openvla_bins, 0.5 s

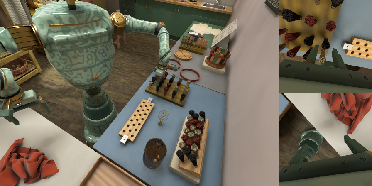R -477 102 560, -6 69 72, -82 38 -43, 110. L 141 -82 901, -6 69 72, -48 61 -63, 42. Base. Camera 710, 6 -69 -72

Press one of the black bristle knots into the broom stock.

128 128 128 128 128 128 255 125 151 151 128 128 128 97 128 128 128
